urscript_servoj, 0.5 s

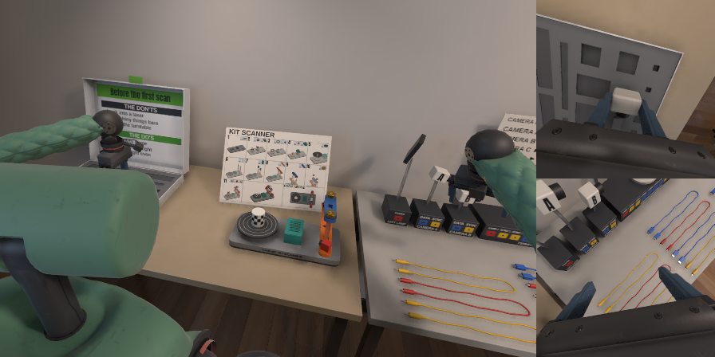R joints 115 85 -90 106 -108 101 -135, 652 -710 256, 32 -35 -88, -53 -84 14, 110. L joints 99 70 -86 117 99 -100 -42, 653 399 129, 1 0 -100, -100 -1 -1, 45. Torso joints 477. Base. Camera -105 -267 679, 85 16 -50, 21 -98 6
servoj([2.0058, 1.4915, -1.5707, 1.8532, -1.8829, 1.7634, -2.3610]) # right
rq_move(0) # right
servoj([1.7361, 1.2195, -1.4953, 2.0339, 1.7200, -1.7411, -0.7315]) # left
rq_move(150) # left
set_torso([0.477])
set_base([0.000, 0.000, 0.0000])

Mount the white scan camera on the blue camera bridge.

servoj([2.0064, 1.4920, -1.5702, 1.8541, -1.8827, 1.7642, -2.3609]) # right
servoj([1.7642, 1.0310, -1.4798, 2.0670, 1.7759, -1.7413, -0.5041]) # left
rq_move(164) # left
set_base([0.000, 0.000, 0.0005])
